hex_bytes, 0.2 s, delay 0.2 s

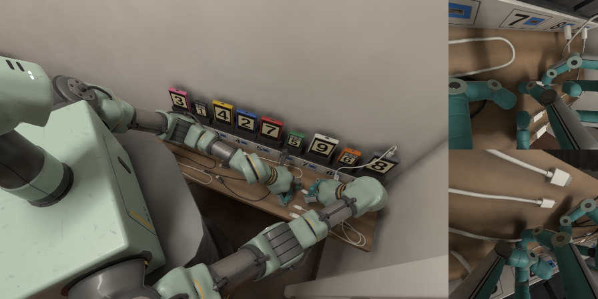R 249 890 300, -38 88 30, -69 -48 54, 13, tips 0 28 101, 7 1 141, -8 1 141. L 207 892 327, 68 73 2, 73 -68 2, 9, tips 0 0 147, 16 -10 108, -17 -10 108. Base. Camera 1705, -4 88 48, 100 5 0

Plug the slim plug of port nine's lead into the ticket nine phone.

800800800800800800FF88008008008008008008008008007F980B788800800800EE0800800800800800800800800800800800800
